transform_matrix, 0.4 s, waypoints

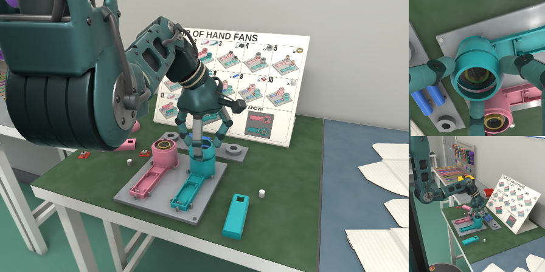R 335 118 83, 1 -1 -100, -93 37 -1, 54, tips 0 -35 152, 31 18 152, -31 18 152. Base. Camera -22 -266 422, 59 62 -51, 72 -69 0
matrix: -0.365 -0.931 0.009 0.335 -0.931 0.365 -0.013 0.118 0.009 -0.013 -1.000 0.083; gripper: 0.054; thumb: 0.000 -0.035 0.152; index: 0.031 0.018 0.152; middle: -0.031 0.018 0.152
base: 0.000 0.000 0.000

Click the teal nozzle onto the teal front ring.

matrix: -0.365 -0.931 0.010 0.335 -0.931 0.365 -0.012 0.118 0.008 -0.014 -1.000 0.072; gripper: 0.039; thumb: 0.000 -0.030 0.151; index: 0.024 0.014 0.150; middle: -0.025 0.015 0.151
